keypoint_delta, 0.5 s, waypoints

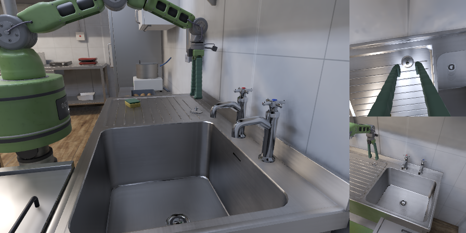R 107 242 1100, -1 100 0, 19 0 -98, 58. Camera 1237, 0 31 95, 100 1 0

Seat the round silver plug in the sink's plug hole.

R502501501502501500502501500
